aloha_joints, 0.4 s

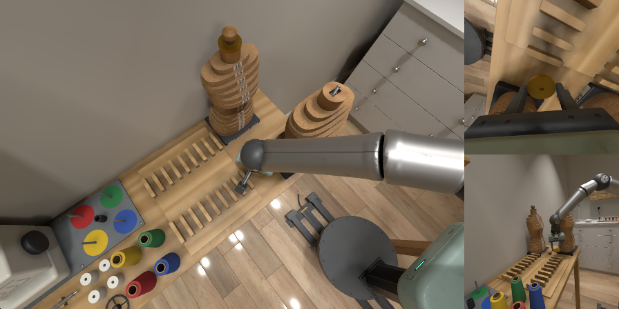R joints -24 59 9 71 -25 53 106, 628 270 70, 10 -18 -98, 88 47 0, 55. Torso joints 543. Base. Camera 505 450 756, 28 -19 -94, -61 -79 -2
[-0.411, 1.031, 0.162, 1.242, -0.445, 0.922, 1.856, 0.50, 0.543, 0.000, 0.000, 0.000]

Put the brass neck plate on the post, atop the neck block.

[-0.392, 0.853, 0.218, 1.301, -0.441, 1.044, 1.751, 0.41, 0.542, 0.000, 0.000, 0.000]
